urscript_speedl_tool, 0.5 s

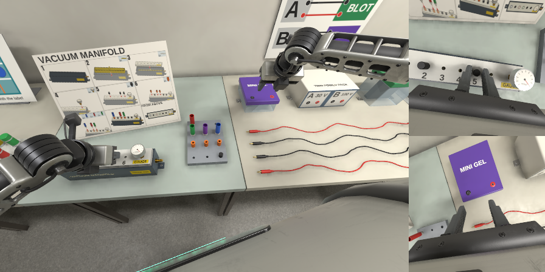R 227 372 482, 2 89 46, 100 0 -4, 50. L -284 442 248, 0 87 49, 100 0 1, 22. Base. Head -18 54. Camera 537, 0 81 59, 100 0 0

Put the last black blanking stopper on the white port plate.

speedl(in_tool([0.000, 0.000, 0.000, 0.00, 0.00, 0.00]), a=5) # right
rq_move(140) # right
speedl(in_tool([0.040, 0.020, -0.055, -0.02, 0.00, 0.03]), a=5) # left
rq_move(203) # left
set_base([0.000, 0.000, 0.000])
set_head([0.00, 0.00])
